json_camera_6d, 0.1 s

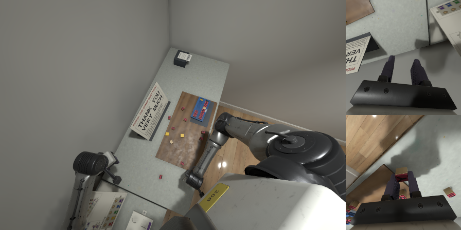R 110 396 822, 0 36 93, -76 61 -24, 23. L -299 236 624, 0 36 93, -77 60 -23, 40. Base. Head -40 69. Camera 965, 0 -36 -93
{"right": {"position": [0.110, 0.396, 0.822], "rotation": [0.655, 0.703, -0.275, -0.755, 0.611, -0.238], "gripper": 0.023}, "left": {"position": [-0.299, 0.236, 0.624], "rotation": [0.640, 0.716, -0.279, -0.768, 0.596, -0.234], "gripper": 0.040}, "base": [0.000, 0.000, 0.000], "head": [-0.694, 1.199]}

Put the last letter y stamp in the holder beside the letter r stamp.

{"right": {"position": [0.116, 0.358, 0.800], "rotation": [0.609, 0.734, -0.299, -0.793, 0.571, -0.214], "gripper": 0.000}, "left": {"position": [-0.299, 0.236, 0.625], "rotation": [0.640, 0.716, -0.280, -0.768, 0.596, -0.233], "gripper": 0.040}, "base": [0.000, 0.000, 0.000], "head": [-0.694, 1.199]}
